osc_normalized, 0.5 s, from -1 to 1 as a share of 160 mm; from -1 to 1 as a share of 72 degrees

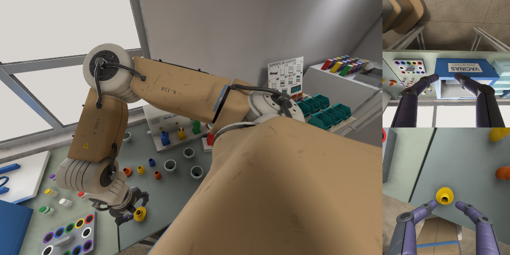R 284 -73 63, 0 0 -100, -20 -98 0, 36, tips 0 -27 146, 0 26 147. L 411 381 222, 36 -22 -91, 52 85 0, 30, tips 0 24 146, 0 -23 146. Base. Head -61 45. Camera 57 -68 611, 34 -62 -71, -88 -48 0

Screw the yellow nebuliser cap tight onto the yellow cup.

[0.004, 0.027, -0.105, 0.002, 0.003, 0.002, 0.42, 0.000, 0.000, 0.000, 0.000, 0.000, 0.000, 0.000, 0.000, 0.000, 0.000, 0.000, 0.000, 0.52, 0.000, 0.000, 0.000, 0.000, 0.000, 0.000, 0.000, 0.000, 0.000, 0.000, 0.000]
